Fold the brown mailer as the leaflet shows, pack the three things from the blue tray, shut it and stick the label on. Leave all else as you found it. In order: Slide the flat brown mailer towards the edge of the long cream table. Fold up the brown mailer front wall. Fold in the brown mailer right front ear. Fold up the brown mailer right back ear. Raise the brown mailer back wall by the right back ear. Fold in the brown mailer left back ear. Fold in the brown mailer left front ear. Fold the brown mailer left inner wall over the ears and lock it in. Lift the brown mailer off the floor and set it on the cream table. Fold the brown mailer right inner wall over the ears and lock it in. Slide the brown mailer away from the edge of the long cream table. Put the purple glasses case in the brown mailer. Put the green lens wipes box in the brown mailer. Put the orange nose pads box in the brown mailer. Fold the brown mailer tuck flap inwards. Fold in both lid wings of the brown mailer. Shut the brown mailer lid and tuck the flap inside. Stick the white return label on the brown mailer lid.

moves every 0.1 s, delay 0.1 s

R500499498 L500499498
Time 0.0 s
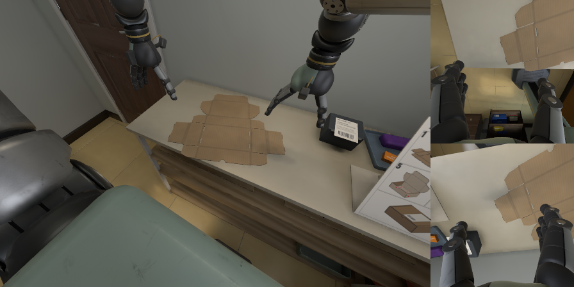C550 R562574343500600499413500550126t500425645i523574647m500574647r477574647e580493269 L451570371500600500586500450126t500576645i523426647m500426647r477426647e412484306 E530550

R500497498 L500497498
R501493499e499495502 L500492499e502494502
R501486499e499488502 L501485499e502486503
R501480498e499481502 L501480498e502480502
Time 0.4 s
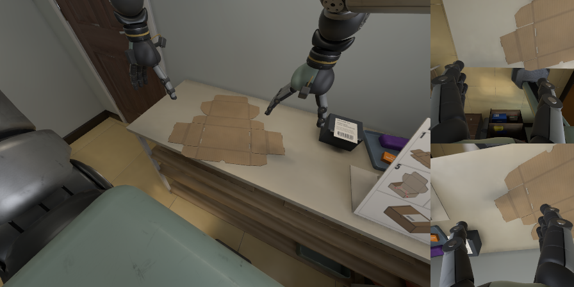C550 R562573343500600499413501550126t500425645i523574647m500574647r477574647e579494269 L451569371500600500586500450126t500576645i523426647m500426647r477426647e412484306 E530550

R500475498e497479501 L500476498e502478501
R500472498e496478501 L500472498e503477500
R500475498e497479501 L500474499e503478501
R500479498e498481502 L500477499e502479502
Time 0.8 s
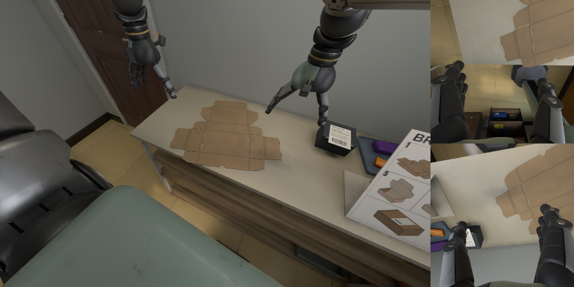C550 R562572343500600499413501550126t500425645i523574647m500574647r477574647e579494269 L451568371500600500586500449126t500576645i523426647m500426647r477426647e413484305 E530550

R500480499e499482502 L501479499e502480503
R500479499e499481502 L501479499e502479502
R501479498e499480502 L500479498e501480502
R501478498e498480501 L500478498e501480502
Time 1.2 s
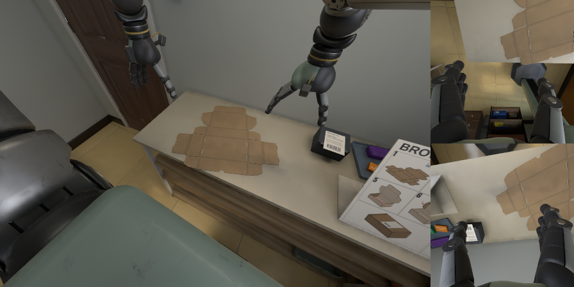C550 R562572343500600499413501550126t500425645i523574647m500574647r477574647e579494268 L451568371500600500586500450126t500576645i523426647m500426647r477426647e413484305 E530550

R500478498e498480502 L500478498e502480502
R500479498e499481502 L500479498e502479502
R500479498e499481502 L501478498e502479502
R501478499e498480502 L501477499e502479502
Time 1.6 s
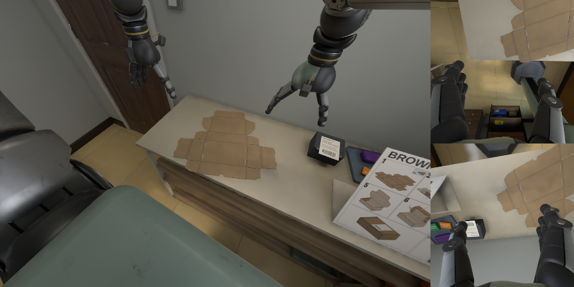C550 R562572343500600499413501550126t500425645i523574647m500574647r477574647e579493268 L451568371500600500586500450126t500576645i523426647m500426647r477426647e413484305 E530550

R501481498e500482502 L500481499e501481504
R500487498e502485503 L500487498e499485505
hold
hold
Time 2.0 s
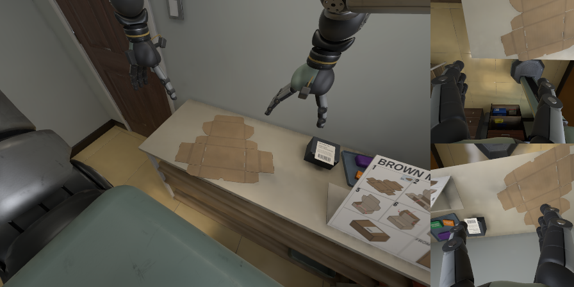C550 R562574343500600499413500550126t500425645i523574647m500574647r477574647e580494269 L451570371500600500586500450126t500576645i523426647m500426647r477426647e412484306 E530550

hold
hold
hold
hold
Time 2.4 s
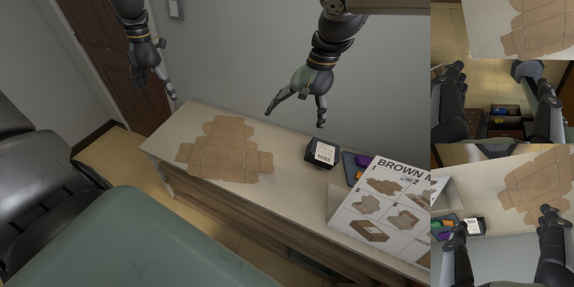C550 R562574343500600499413500550126t500425645i523574647m500574647r477574647e580493269 L451570371500600500586500450126t500576645i523426647m500426647r477426647e412484306 E530550

B496506501
B490517503
B483531505
B477541507
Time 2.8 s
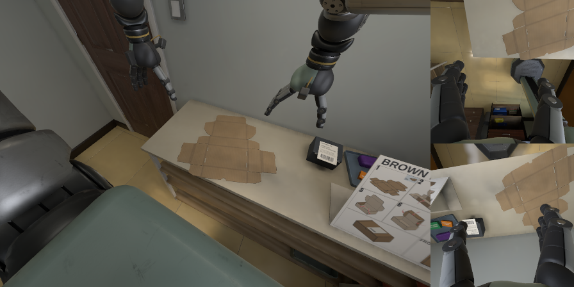C550 R561574343499600499413500550126t500425645i523574647m500574647r477574647e579493269 L450570371499600500586501450126t500576645i523426647m500426647r477426647e411484306 E530550

B472548508
B470551509
B471550508
L502498499 B475542507
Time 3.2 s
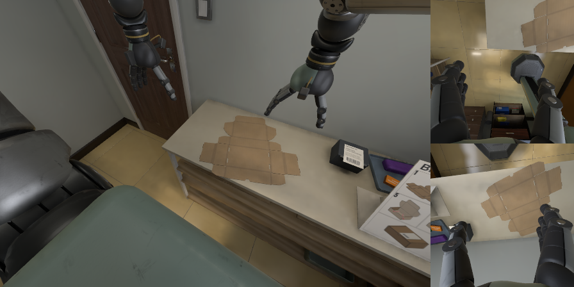C550 R561573343500600499413501550126t500425645i523574647m500574647r477574647e584493268 L451570371501600500586500450126t500576645i523426647m500426647r477426647e416484306 E530550

B480534506
B487523505
B494510502
hold
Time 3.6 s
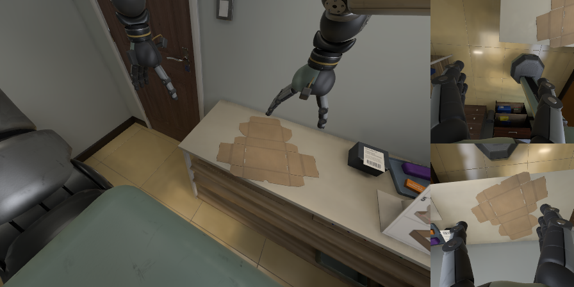C550 R563574343501600499414501550126t500425645i523574647m500574647r477574647e583493269 L452570371501600500586500450126t500576645i523426647m500426647r477426647e415483306 E530550

hold
hold
hold
hold
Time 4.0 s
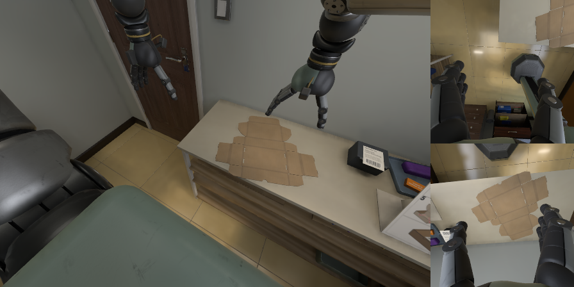C550 R562574343500600499413500550126t500425645i523574647m500574647r477574647e579493269 L451570371500600500586500449126t500576645i523426647m500426647r477426647e411483306 E530550

hold
hold
hold
hold
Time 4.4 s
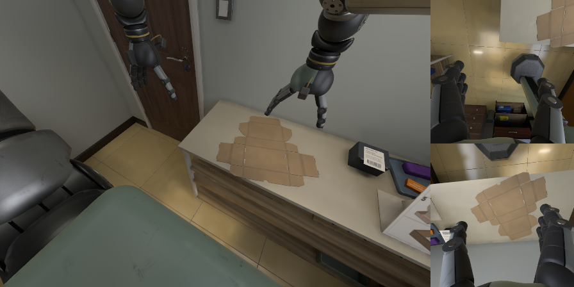C550 R562574343500600499413501550126t500425645i523574647m500574647r477574647e580493269 L451570371500600500586500450126t500576645i523426647m500426647r477426647e412484306 E530550

R512517506503497502500t500501500i500499500m500499500r500499500 Lt500498500i500502500m500502500r500502500
R523535513506494504500t500505500i500495500m500495500r500495500 Lt500495500i500505500m500505500r500505500
R529543516508493506500t500508500i500492500m500492500r500492500 Lt500492500i500508500m500508500r500508500
R530542517508493506500t500510500i500491500m500491500r500491500 Lt500490500i500509500m500509500r500509500
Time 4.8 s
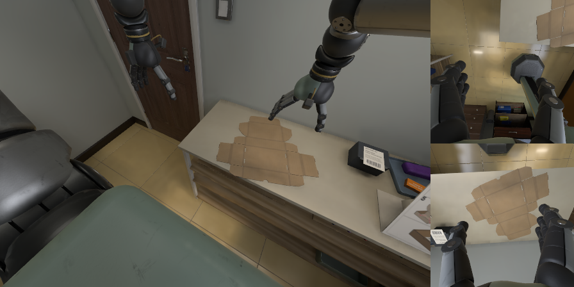C550 R568584348496600504411495545124t500428645i523570647m500570647r477570647e587498270 L451570371500600500586500450124t500572645i523430647m500430647r477430647e413484306 E530550

R529542517508493505500t500510500i500490500m500490500r500490500 Lt500490500i500510500m500510500r500510500
R528541516508493505500t500508500i500490500m500490500r500490500 Lt500492500i500510500m500510500r500510500
R528541516508493505500t500507499i500489499m500489499r500489499e522529502 Lt500493500i500511500m500511500r500511500
R528541516508493505500t500506499i500489499m500489499r500489499 Lt500494500i500511500m500511500r500511500
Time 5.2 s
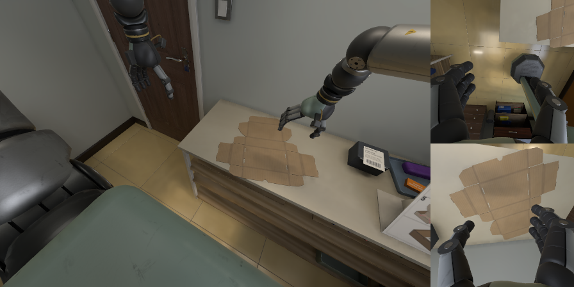C550 R580602356487598514408483534100t500439646i523557647m500557647r477557647e600510271 L451570371500600500586500450101t500561646i523443647m500443647r477443647e412484306 E530550

R529542516508493505500t500506500i500489500m500489500r500489500 Lt500494500i500511500m500511500r500511500
R530542517508493505500t500507499i500489500m500489500r500489500 Lt500493499i500511500m500511500r500511500
R530542517509493505500t500508499i500489500m500489500r500489500e512545506 Lt500492499i500511500m500511500r500511500
R529541516508493505500t500509500i500489500m500489500r500489500 Lt500491500i500511500m500511500r500511500
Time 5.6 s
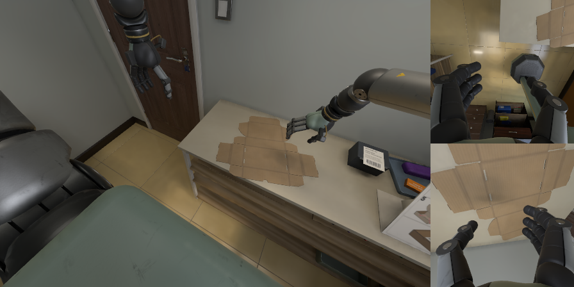C550 R592621364477595523406472521079t500446645i523544646m500544646r477544646e607525272 L451570371500600500586500450080t500554645i523456647m500456647r477456647e412484306 E530550

R529543516508493505500t500510500i500495500m500495500r500495500 Lt500490500i500505500m500505500r500505500
R525538516508493504500t500510500i500495500m500495500r500495500 Lt500490500i500505500m500505500r500505500
R516523508505496502500t500510500i500496500m500496500r500496500 Lt500490500i500504500m500504500r500504500
R505507502t500510500 Lt500490500
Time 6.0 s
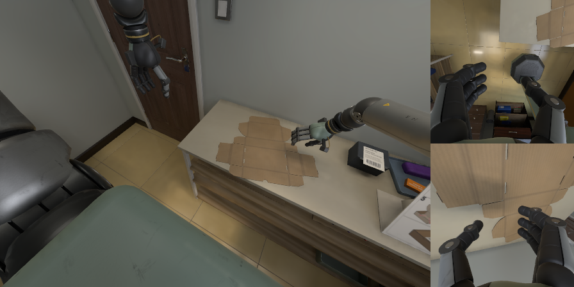C550 R603639371468590530407464508061t500457645i523536646m500536646r477536646e607544276 L451570371500600500586500450061t500543645i523464647m500464647r477464647e411484305 E530550

Ri500495500m500495500r500495500 Lt500497499i500503499m500503499r500503499
Rt500501500i500499500m500499500r500499500 Lt500486497i500509498m500509498r500509498
Rt500502500 Lt500498500i500501500m500501500r500501500
Rt500502500 Lt500494499i500501500m500501500r500501500
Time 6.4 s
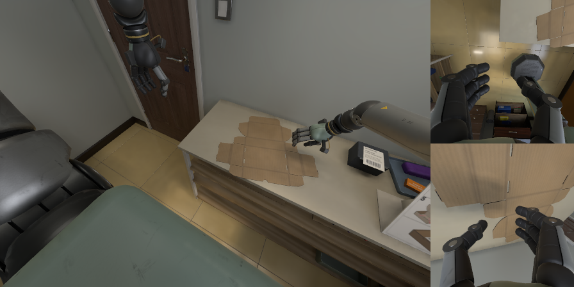C550 R603639372468590530407464508051t500463645i523532647m500532647r477532647e607546276 L451570371500600500586500450045t500533644i523471646m500471646r477471646e412484306 E530550

R501499498 Lt500502501i500496501m500496501r500496501
R500499497 L501498497
hold
hold
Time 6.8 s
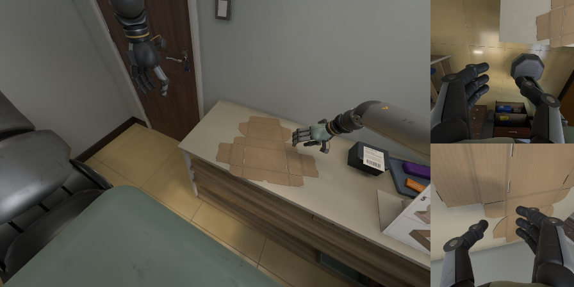C550 R603639371468590530407464508050t500465645i523533647m500533647r477533647e607546276 L451570370500600500586500450048t500534645i523468647m500468647r477468647e411484305 E530550

Lt500501500
L500499499
R500499499500500501500
R500499498 L498499499500498500500
L496500500501495499500
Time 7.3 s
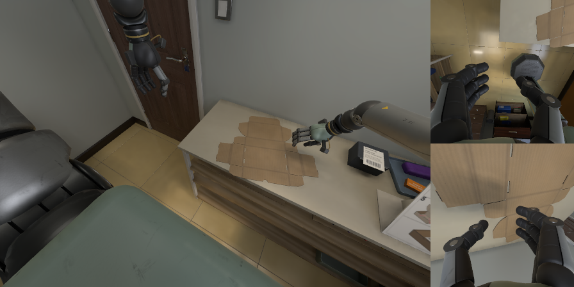C550 R604639371468590530407464508050t500465645i523533647m500533647r477533647e607546276 L451570370500600500586500450049t500534645i523467647m500467647r477467647e411484305 E530550

L493501502502492498500
L489501503502488497500
L486502504502485496500
L483505505501482495500e486511498
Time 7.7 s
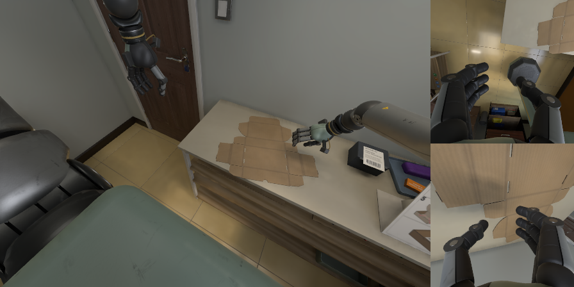C550 R603639371467590530407463508050t500465645i523533647m500533647r477533647e607546276 L448571372503600502592498460050t500535645i523467647m500467647r477467647e407486305 E530550

L481507506501479495500e485512498
L481509507501475494500e481516499
L480512507501473493500e478520499
L479516507500471492500e478523499
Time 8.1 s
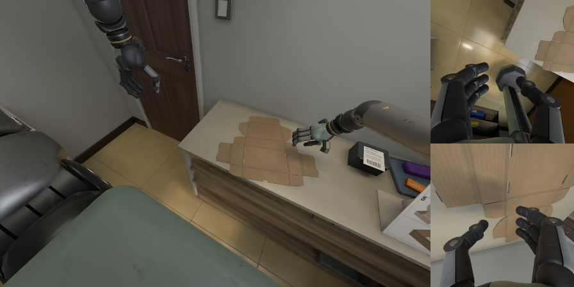C550 R604639371467589530407463508050t500465645i523533647m500533647r477533647e607546276 L440574375510599506599490491050t500535645i523467647m500467647r477467647e399492303 E530550

L480520507499469491500e477527500
L483523507497468491500e478530502
L486527507496466490500e479534503
L490531507495465489500
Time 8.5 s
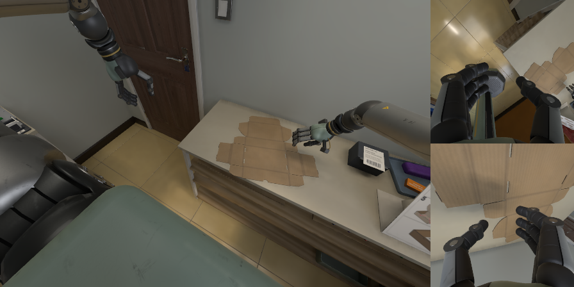C550 R604639371467590530407463508050t500465645i523533647m500533647r477533647e607546276 L433583379520597510591477536050t500535645i523467647m500467647r477467647e389504302 E530550

L494535506493464489500
L500538506491465489500
L507541506490465489500e490544512
L515542505489465489500e493546513
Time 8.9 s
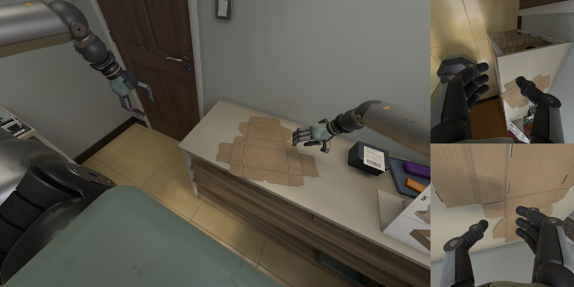C550 R604638371467590530407464508050t500465645i523533647m500533647r477533647e608546276 L431597383531594513555471578050t500535645i523467647m500467647r477467647e381520304 E530550

L523542505487466489500e498546516
L530541505486467490500e502546519
L537540504485469491500e508546522
L543536503486471492500e512545523
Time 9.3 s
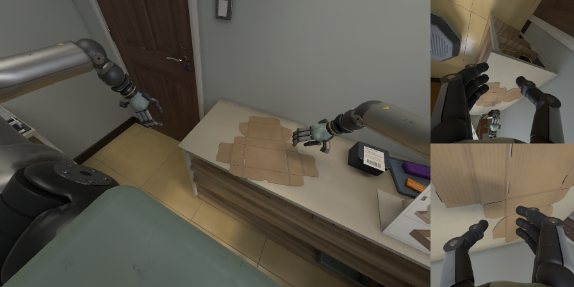C550 R604639371467590530407464508050t500465645i523533647m500533647r477533647e608546276 L441616386539591513505484599050t500535645i523467647m500467647r477467647e380539310 E530550

L548535502485471492500e517543525
L553529503485473493500e523536527
L556523502486476495500e527530527
L557519500487477496500e529528526
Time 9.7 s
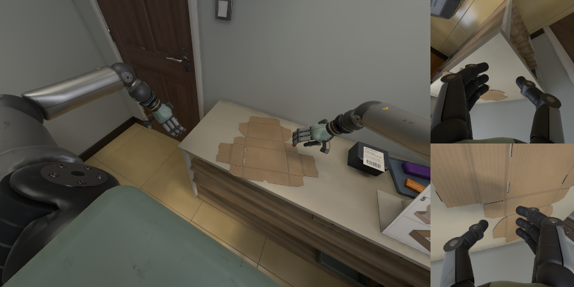C550 R604639371467590530407464508050t500465645i523533647m500533647r477533647e607547276 L462631388545588510463508593050t500535645i523467647m500467647r477467647e386556320 E530550

L558516498488478497500e532524526
L557512498489479498500e534518526
L556508497490481499500e535512525
L553505497492482499500e535509523
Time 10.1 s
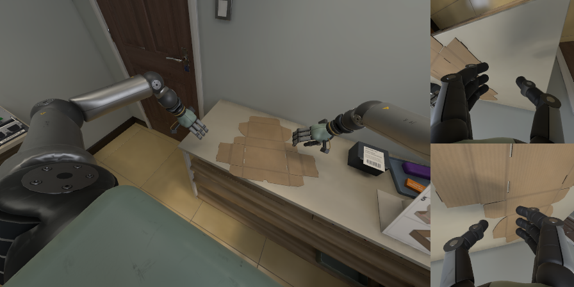C550 R604639371467590530407464508050t500465645i523533647m500533647r477533647e607546276 L486638388547588509437526573050t500535645i523467647m500467647r477467647e399566330 E530550

L550502496493484500500e534505520
L546499495494485500500e534503519
L542497496495486500500e533500517
L538497496496487500500e530499514
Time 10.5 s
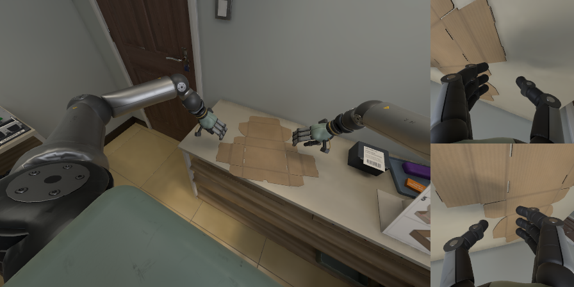C550 R603639371467590530407464508050t500465645i523533647m500533647r477533647e607546275 L508639387545589510422534552050t500535645i523467647m500467647r477467647e413568339 E530550

L533496496498489501500e528498512
L528495496499490501500e525497510
L525495496499492500500e523496509
L520495496499493500500e519497507
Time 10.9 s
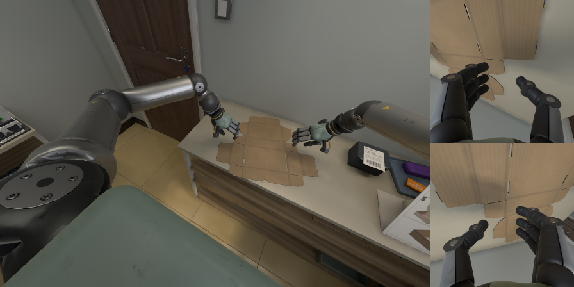C550 R603639371467590530407463508050t500465645i523533647m500533647r477533647e607546275 L523638386543589514414536536050t500535645i523467647m500467647r477467647e424567344 E530550

L516496497499494500500e516498505
L511496498500496500500e513498504
L507497498500498500500e509498503
L503498498500499500500
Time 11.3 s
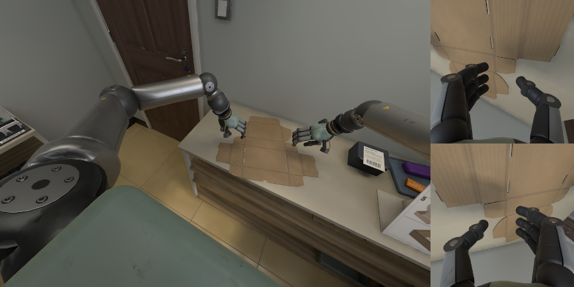C550 R603639371467589530407463508050t500465645i523533647m500533647r477533647e607546275 L530637385541590516411536528050t500535645i523467647m500467647r477467647e430565347 E530550

hold
hold
hold
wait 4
R502512500 L501513501
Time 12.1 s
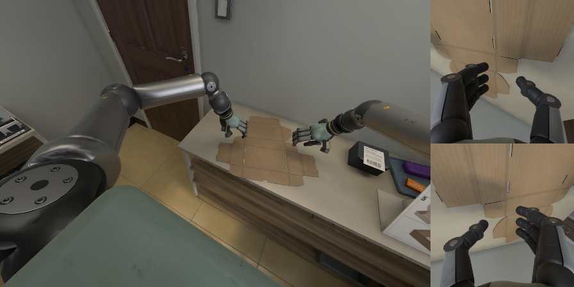C550 R603639371467590530407463508050t500465645i523533647m500533647r477533647e607546275 L531636385541590516411536527050t500535645i523467647m500467647r477467647e431565347 E530550

R503525502 L503527503
R503528501 L504529503
R502521501501500499500 L502523502
R501516498 L500518499501500500500
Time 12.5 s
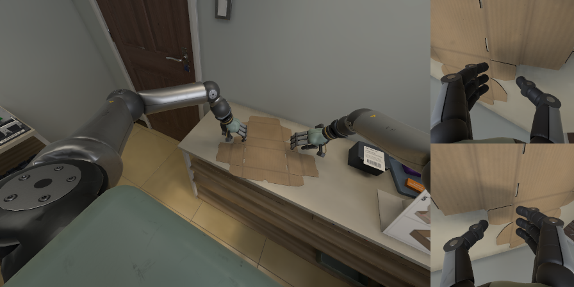C550 R604648372467590530407463508050t500465645i523533647m500533647r477533647e603553278 L532646387541590516411536527050t500535645i523467647m500467647r477467647e433569346 E530550

R500511497 L500512498
R499506497 L500506498
L500505498
hold
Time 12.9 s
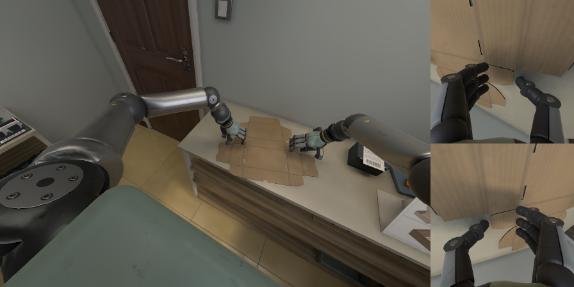C550 R605652373468590531407465507048t500466645i523533647m500533647r477533647e602558279 L532650388541589517411536527048t500533644i523467647m500467647r477467647e434571347 E530550

Lt500502501
Rt500498501 L501504497t500503501
R494502495 L504502494
R491501491499501501500 L506500489t500504502
R490501482499503502500t500498501 L506500481499504499500
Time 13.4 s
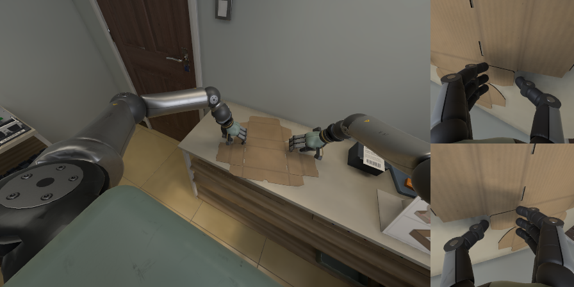C550 R604651372469590531407465508048t500466645i523533647m500533647r477533647e603557279 L533650386541590517411535527049t500534644i523467647m500467647r477467647e435571347 E530550

R491500472500504502500 L504500474499508499500
R493500466500506501500t500497500 L502500469499510500500
R494500465500506501500 L502501467499511500500
R494500466500506501500t500497500 L502501467499511499500t500502500
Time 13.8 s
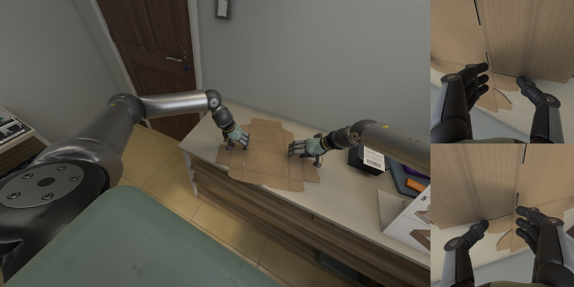C550 R601651361471590533408464514049t500465645i523533647m500533647r477533647e615551269 L534649376542590512414535537051t500536646i523467647m500467647r477467647e433572346 E530550

R494500466500507501500 L502502467499512499500t500501500e496499499
R494501466499507501500 L502502466499512500500t500499500
R493501466499506501500t500501500 L502502467499511500500
R493501467500506501500t500502500 L502502479499507499500t500496500
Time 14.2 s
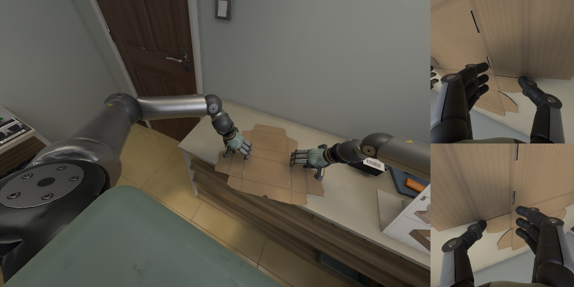C550 R599651348474590536409465523053t500462645i523533647m500533647r477533647e626548257 L534649363543590506421535551054t500539646i523467647m500467647r477467647e431571346 E530550

R492502466500506502500t500504500 L502502490t500495499
R492502466500506502500t500505500 L502502495t500494499
R493502466499506501500t500505500 Lt500494499
R493502466499507501500t500505500 Lt500494499
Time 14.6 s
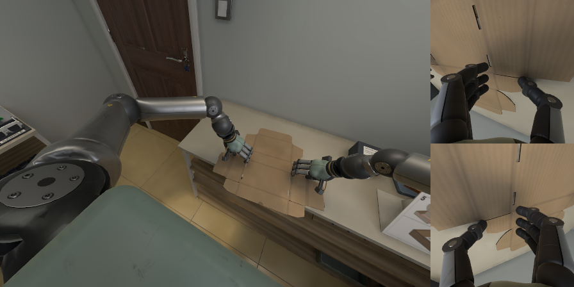C550 R597651334478589539412464531051t500463645i523533647m500533647r477533647e633548246 L535649360544590504424535554052t500538645i523467647m500467647r477467647e430571346 E530550

R494501468500507501500 Lt500494500
R496500479 Lt500495500
R498500491
Lt500498500
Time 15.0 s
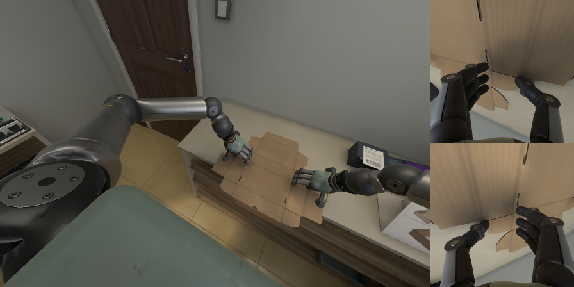C550 R595652325480589540414464537047t500467645i523533647m500533647r477533647e637548237 L535650359544590503424536554047t500533645i523467647m500467647r477467647e430572346 E530550

Lt500499500
R499497499i500498500m500498500r500498500 L501497499500500500500
R499480500500498499500i500499500m500499500r500499500 L505482499500500504500t500501500
R498465500500494496500t500509498i500496499m500496499r500496499 L510468496500499510500
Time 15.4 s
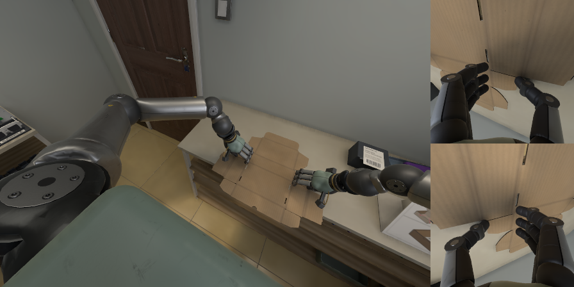C550 R595651324480590539414464537047t500467645i523532647m500532647r477532647e637548236 L535649359543590503424535554047t500532645i523467647m500467647r477467647e430572345 E530550

R490472492500487491500t500521494i500490498m500490498r500490498 L519476484501498519500t500502500e563476515
R480491483499480486500t500500501i500499500m500499500r500499500 L527494471502497526500t500502500e594469511
R476500481499478484500t500498501i500500501m500500501r500500501 L530501467503496529500e607463500
R477501481500479484500t500492502e489487522 L528502468503496528500e609464486
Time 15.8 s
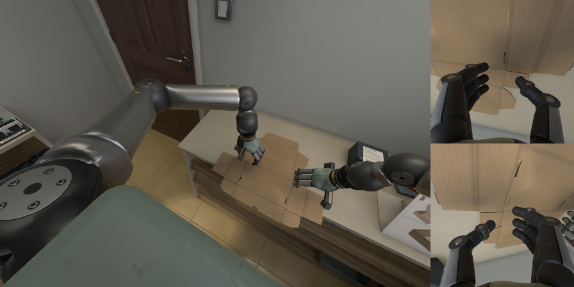C550 R590642320486592535404479517033t500476643i523527646m500527646r477527646e636541237 L544643351516599505415511552049t500534645i523467647m500467647r477467647e454563351 E530550

R476501480500479484500 L519501477503497521500e583474479
R472500480500477484500 L508498489502498510500
R470502479499476482500 L499499497
R469501480499475481500
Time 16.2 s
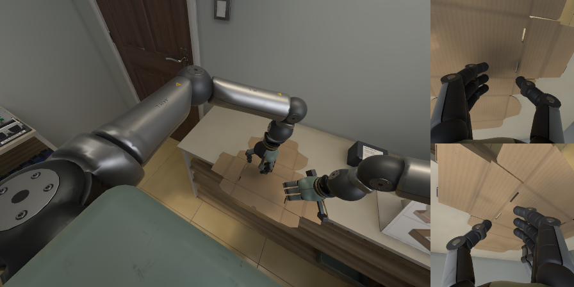C550 R578643312497594533401502483039t500471644i523528647m500528647r477528647e630535247 L549644344490599509413487548049t500534645i523467647m500467647r477467647e486551345 E530550

R470502479499476482500
R473503478499476483500e467492539
R473502477499476483500
R473501478500476483500
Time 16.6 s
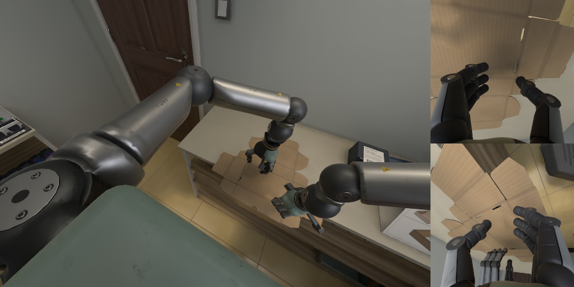C550 R567644302510594533419527449039t500471644i523528647m500528647r477528647e619531262 L549644344491599508413488549049t500534645i523467647m500467647r477467647e487551345 E530550

R472502478500476482500
R471503477499476482500
R477502482500482486500
R488501491500491493500
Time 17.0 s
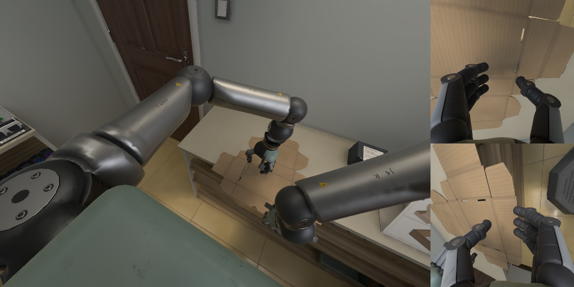C550 R556644293521590539451544425039t500471644i523528647m500528647r477528647e596530281 L549643344491599508413488549049t500534645i523467647m500467647r477467647e487551345 E530550

hold
hold
hold
hold
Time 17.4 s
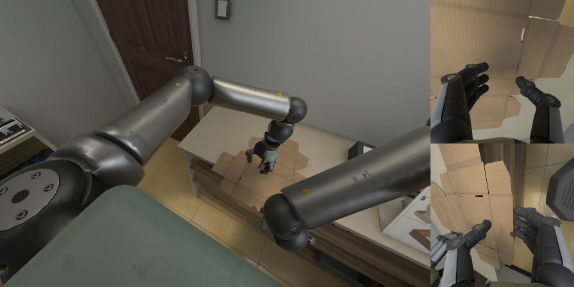C550 R555645292523589540456546423039t500471644i523528647m500528647r477528647e587531285 L549644344491599509413488549049t500534645i523467647m500467647r477467647e487551345 E530550

hold
R498499498 L498499499
hold
hold
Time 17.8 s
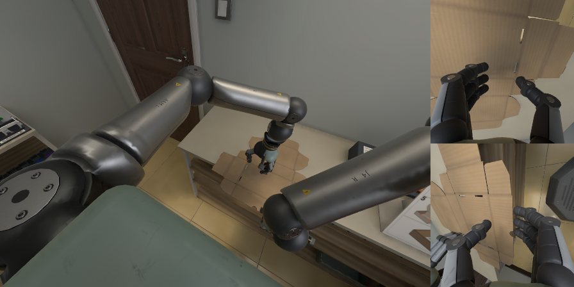C550 R555645292523589540455546423039t500471644i523528647m500528647r477528647e587531285 L549644344491599509413488549049t500534645i523467647m500467647r477467647e487551345 E530550

hold
R500513499 L500509500500501500500e503499498
R501526499e499522504 L500518500e507500497
R504529501 L500519500e508499497
R505522505500501500500 L500515500e506498497
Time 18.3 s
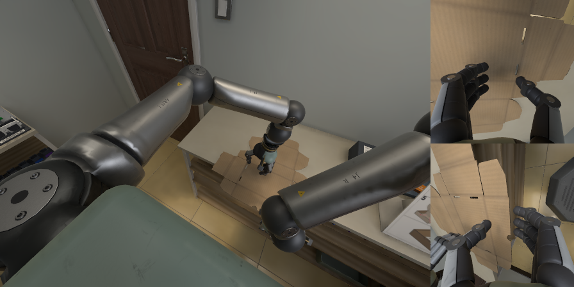C550 R555650292523589539455545423039t500471644i523528647m500528647r477528647e587536286 L549647344491599508414488549049t500534645i523467647m500467647r477467647e488551345 E530550

R507512509 L500513499e505500497
R508501512 L500510499e507500498
R506490510 L499508499
R504482507498500501500 L498507500i500497501
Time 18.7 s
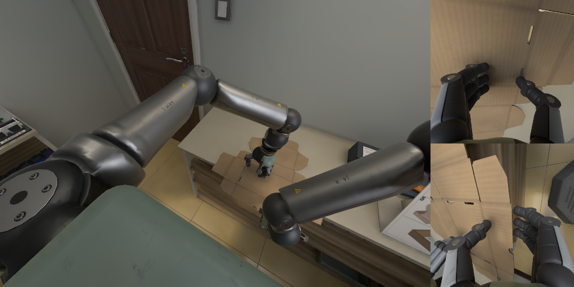C550 R558657296523589539455546423039t500471644i523528647m500528647r477528647e591540285 L550653344491599508414489549047t500534645i523469646m500469646r477469646e490550344 E530550

R505475509496500502500 Lm500497501r500497501
R507473513495500503500 Li500496502m500496501r500496501
R510474520494500504500r500497499
R513479525493500505500i500497499m500496499r500496499 Li500495502m500495501
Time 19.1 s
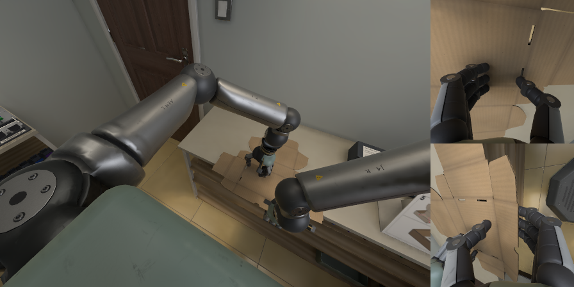C550 R560648300521592534454540421042t500471644i523530647m500531647r477531647e598531280 L550652345492599507414490549047t500534645i523469645m500469646r477469646e490549344 E530550

R515487528491500506500i500496499r500495499 L497507499501501502500i500495502r500496500
R516496530491500506500i500496499m500495499r500494499e518497485 Li500495502m500495501
R516504530492500506500i500496499m500495499r500494499e511503492 L497507498m500494501r500496501
R516510528493500505500r500494499 Li500495502r500496501
